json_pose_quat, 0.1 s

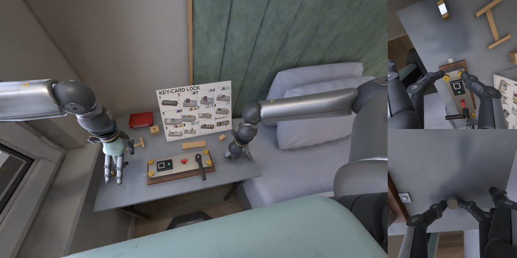R 404 -287 25, 0 -1 -100, -1 -100 1, 19, tips 0 -19 144, 23 77 145, 0 18 146, -23 85 142. L 433 201 163, 0 0 -100, 93 -36 0, 31, tips 0 25 145, 23 -102 129, 0 -24 146, -23 -102 129. Base. Camera 130 -16 653, 63 -13 -77, -20 -98 0
{"right": {"position": [0.404, -0.287, 0.025], "rotation": [0.006, 1.000, -0.005, -0.002], "gripper": 0.019, "thumb": [0.000, -0.019, 0.144], "index": [0.023, 0.077, 0.145], "middle": [0.000, 0.018, 0.146], "ring": [-0.023, 0.085, 0.142]}, "left": {"position": [0.433, 0.201, 0.163], "rotation": [0.001, -0.824, -0.567, 0.001], "gripper": 0.031, "thumb": [0.000, 0.025, 0.145], "index": [0.023, -0.102, 0.129], "middle": [0.000, -0.024, 0.146], "ring": [-0.023, -0.102, 0.129]}, "base": [0.000, 0.000, 0.000]}

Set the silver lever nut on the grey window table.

{"right": {"position": [0.404, -0.287, 0.019], "rotation": [0.005, 1.000, -0.004, 0.000], "gripper": 0.004, "thumb": [0.000, -0.005, 0.139], "middle": [0.000, -0.003, 0.137], "ring": [-0.023, 0.088, 0.140]}, "left": {"gripper": 0.032, "middle": [0.000, -0.024, 0.147]}}
